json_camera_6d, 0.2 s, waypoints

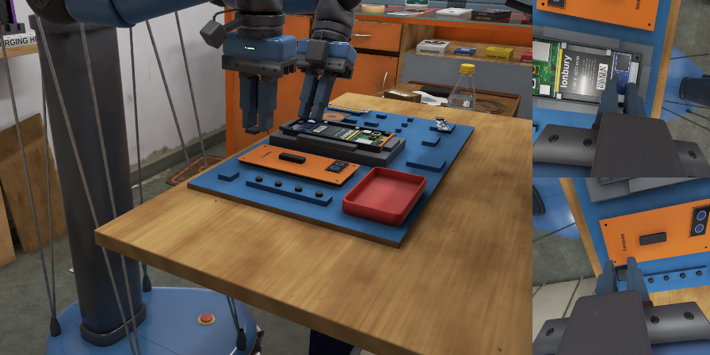R -12 -85 734, -3 91 41, 87 22 -45, 17. L 77 -111 859, -25 97 -1, -86 -22 47, 14. Base. Camera 296, 2 -91 -40
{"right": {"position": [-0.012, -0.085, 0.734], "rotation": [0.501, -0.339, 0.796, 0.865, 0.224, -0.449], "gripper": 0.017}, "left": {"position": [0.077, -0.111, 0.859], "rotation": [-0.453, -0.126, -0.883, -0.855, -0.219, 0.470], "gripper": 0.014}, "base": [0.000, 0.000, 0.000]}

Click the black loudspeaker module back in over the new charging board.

{"right": {"position": [-0.012, -0.085, 0.734], "rotation": [0.501, -0.339, 0.796, 0.865, 0.223, -0.449], "gripper": 0.011}, "left": {"position": [0.077, -0.111, 0.859], "rotation": [-0.454, -0.127, -0.882, -0.854, -0.219, 0.472], "gripper": 0.029}, "base": [0.000, 0.000, 0.000]}
